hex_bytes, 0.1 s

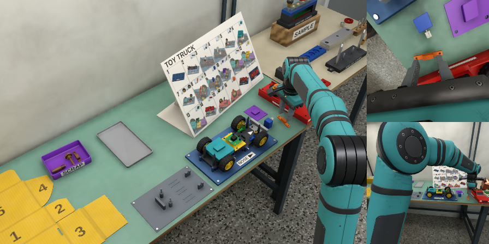R 398 1055 1133, 0 100 0, -46 0 89, 38. Camera 1098, -1 70 72, 100 1 0

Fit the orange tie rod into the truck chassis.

80780382A800800800A7B
